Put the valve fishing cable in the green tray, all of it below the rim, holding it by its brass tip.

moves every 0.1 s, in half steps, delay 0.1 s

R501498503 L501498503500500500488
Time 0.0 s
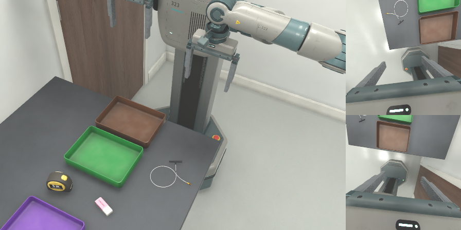C546 R473662502500600500409500542128e393613520 L540674452500600500409500542128e620617427

L499504488500510500500
L495510466500524500470
L489522435500544500500
L484532406500562500479
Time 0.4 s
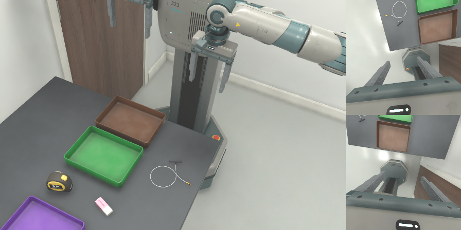C546 R473662502500600500409500542128e393613520 L539676447500600500414500552096e620620425

L483542387500576500500
L483548378497582501479
L482554375497586501500e491560482
L482556375497586501479
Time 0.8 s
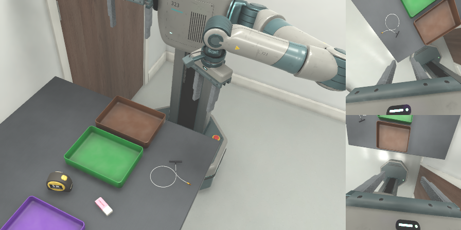C546 R473662501500600500409500542128e393613520 L536683428500600501445499583054e619631422

L481560377497586501500
L481566381497586501481
L483574387497586501500
L483582391497588501500
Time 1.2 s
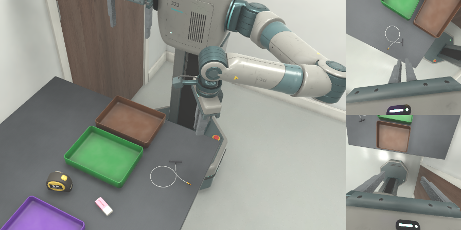C546 R473662502500600500409500542128e393613520 L533694409500600502490498599014e616640419

L484592401496588503500e471552487
L487604414496586503500
L490606434495574502500
L494604456496556500500
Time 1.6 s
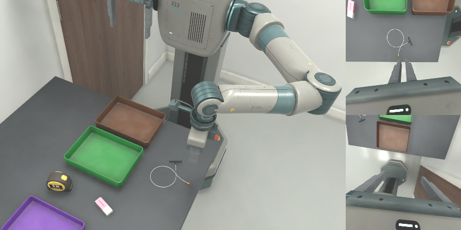C546 R473662502500600500409500542128e393613520 L531710394500600501537499593014e612649418

L495590475497534501500
L497572489497518501500
L500548496
L500524500
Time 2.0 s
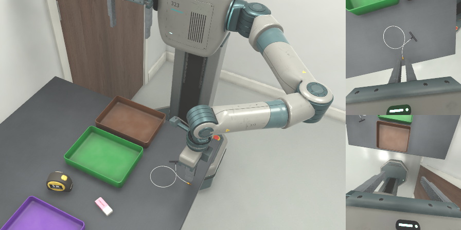C546 R473662502500600500409500542128e393613520 L530723390500600501551499586014e611656417

hold
hold
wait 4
L500496504
hold
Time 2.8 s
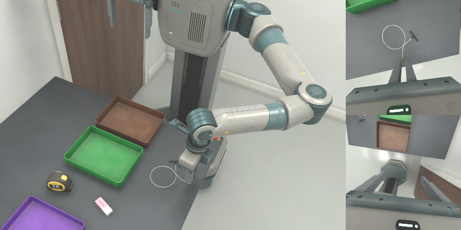C546 R473662502500600500409500542128e393613520 L530724390500600500551500586014e611656417

hold
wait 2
L502504501
L502508501
L502512501
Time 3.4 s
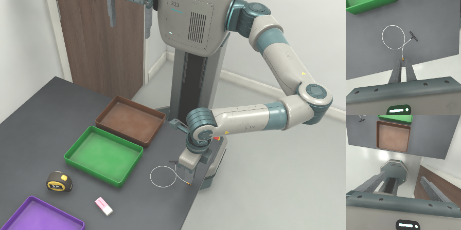C546 R473662502500600500409500542128e393613520 L530725390500600500551500586014e611657417

L502512501
L502514501
L502514501
L502514501
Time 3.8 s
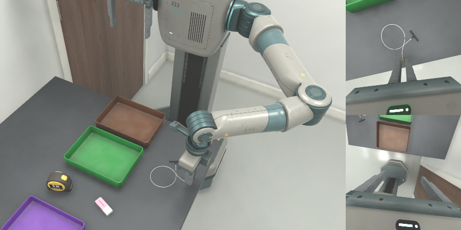C546 R473662502500600500409500542128e393613520 L530727390500600500551500586014e611658417

L502512501
L502512501
L502512501
L502514501
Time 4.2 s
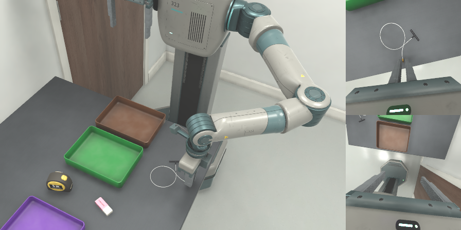C546 R473662502500600500409500542128e393613520 L531730390500600500551500586014e611659417

L501514503
L499514502e494504499
L499512502e492502498
L499512502
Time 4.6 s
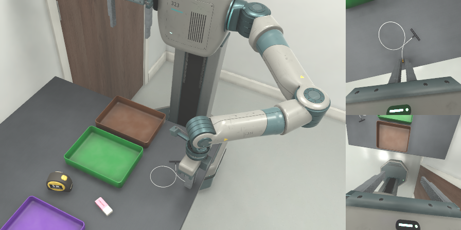C546 R473662502500600500409500542128e393613520 L531732390500600500551500586014e611660417

L501512503
L501498503
hold
hold
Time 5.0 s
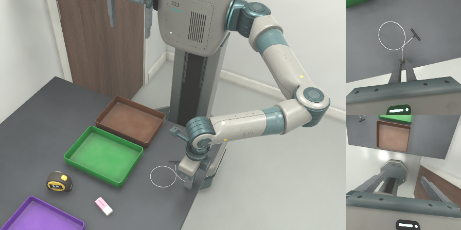C546 R473662502500600500409500542128e393613520 L530733390500600500551500586014e611660417

hold
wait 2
L501498503500500500486
hold
hold
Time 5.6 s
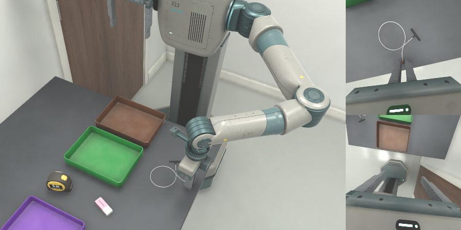C546 R473662502500600500409500542128e393613520 L531733390500600500551500586004e611660417

hold
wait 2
L500474504500494500500
L499448506500486500500
L498412517500466500500
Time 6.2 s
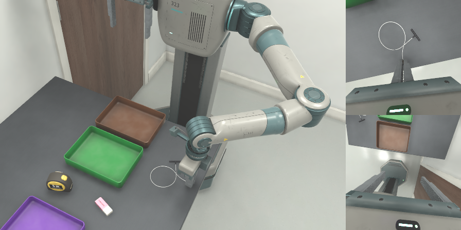C546 R473662501500600500409500542128e393613520 L531730390500600500548500588004e611659417

L496390529500446500500
L494376542500432500500
L492374550501426498500e497436501
L490374558503426499500e488432501
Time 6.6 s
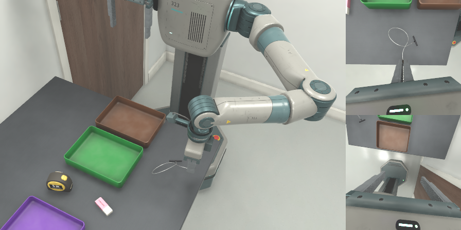C546 R473662502500600500409500542128e393613520 L530711396500600499516501599004e612650418

L489376564503428499500
L488376566503428499500
L489376567501428498500
L489376564500428500500
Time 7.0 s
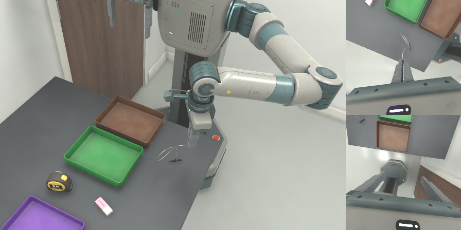C546 R473662502500600500409500542128e393613520 L528691405500600500476500597004e611639418

L490374562500426500500e483418511
L489372555499426502500e489394521
L493370548495426504500e494388528
L495366536491440509500e501398532
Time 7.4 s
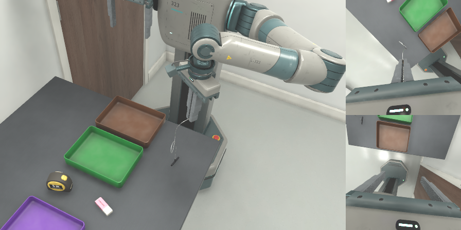C546 R473662502500600500409500542128e393613520 L526671414499600498438501579004e609623421

L496364525487456511500
L493364517488472510500e495412536
L487364511492480507500e483404541
L477370510498484504500e469398545
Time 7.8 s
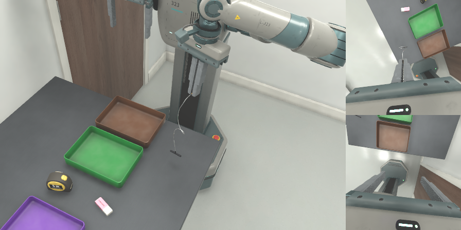C546 R473662502500600500409500542128e393613520 L525649417495600491423502564004e609608427

L464382513501486503500e456402545
L450404517501486503500e445422536
L438428519501486503500e434442526
L423456522501484503500
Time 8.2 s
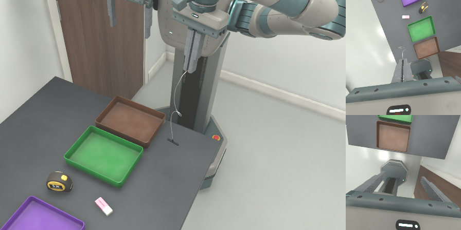C546 R473662502500600500409500542128e393613520 L518632420494600492418500558004e601594434

L410478525501482503500
L394492530500482504500
L381498532502480505500
L366498535502480505500e378484517
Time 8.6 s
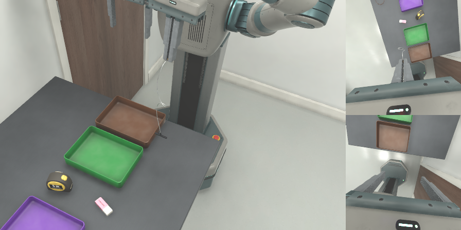C546 R473662502500600500409500542128e393613520 L502630424494599492413498549004e586590436

L358498538503478506500e370484524
L358498538503478504500e366488531
L365498537502478505500e370494533
L377498532502480505500e380500534
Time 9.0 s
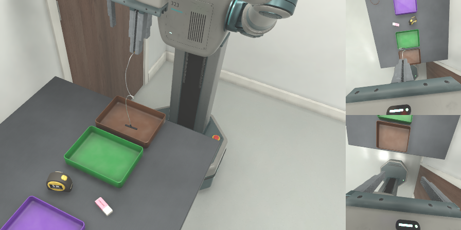C546 R472662502500600500409500542128e393613520 L478629430493600494407496538004e565587440

L390500528502482505500e391504535
L405500525503482504500
L419500520503484504500
L433498519501484503500
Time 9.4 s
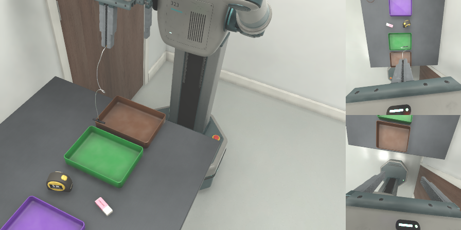C546 R472662502500600500409500542128e393613520 L461630434492600494404494528004e548587447

L447498515501486503500
L464498513501486503500
L477498508501488503500
L488498505
